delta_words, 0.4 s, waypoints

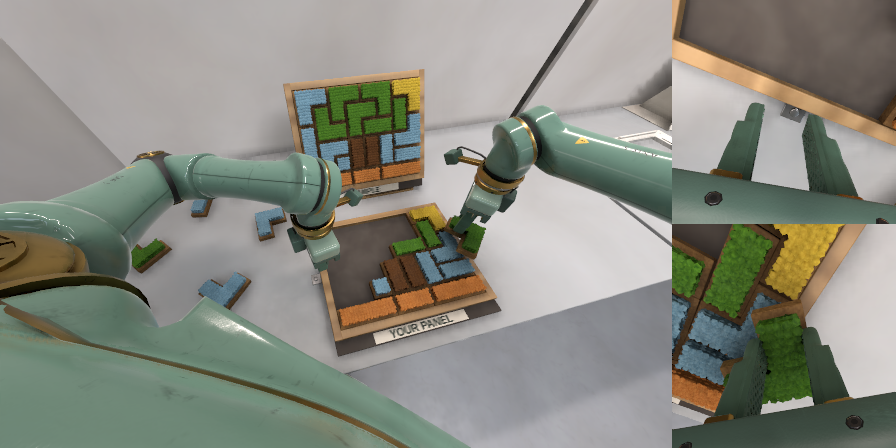R 286 408 297, 1 100 -1, 56 0 83, 29. L -36 423 216, 0 100 0, 40 0 -91, 31. Base. Head 26 54. Camera 485, 0 81 58, 100 0 0

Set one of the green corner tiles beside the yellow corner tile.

R left 112 down 5 away 33 ccw 36 close 29 L left 106 down 1 away 43 ccw 8 B500500500
